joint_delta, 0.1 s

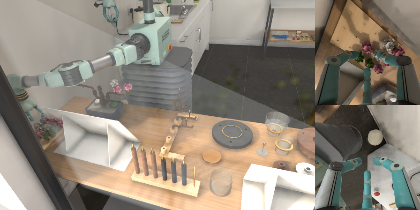R joints 141 36 -103 108 -85 117 -83, 366 -153 1179, 0 0 -100, 40 -92 0, 33, tips 0 -24 146, 21 12 146, -21 12 146. L joints 90 65 -96 54 -118 102 -67, 494 619 865, 0 0 -100, 91 -41 0, 51, tips 0 34 146, 29 -17 147, -29 -17 146. Torso joints 306. Base. Camera -484 1294 1577, 30 -77 -57, -95 -31 -8

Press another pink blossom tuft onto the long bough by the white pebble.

R500500500500500500500501t500500500i500500500m500500500 L475484508465510477521500t500500500i501500500m499500500 B500500500
